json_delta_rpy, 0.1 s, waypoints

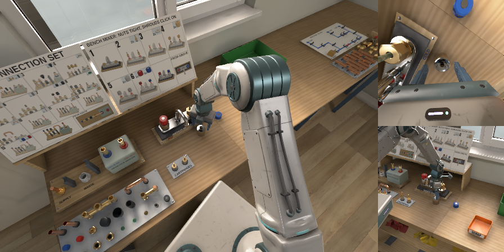R 366 455 59, 0 1 -100, 34 -94 -1, 66. Base. Head 41 58. Camera -24 196 796, 40 35 -85, 66 -75 0

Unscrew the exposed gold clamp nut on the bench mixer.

{"arm": {"position": {"x": 5.2, "y": 21.1, "z": 59.0}, "rotation": {"roll": 0.0, "pitch": -0.1, "yaw": -13.2}, "grip": 0.48}, "base": {"forward": -0.2, "left": 0.0, "turn_left": 0.0}, "head": {"pan": -1.0, "tilt": -0.1}}
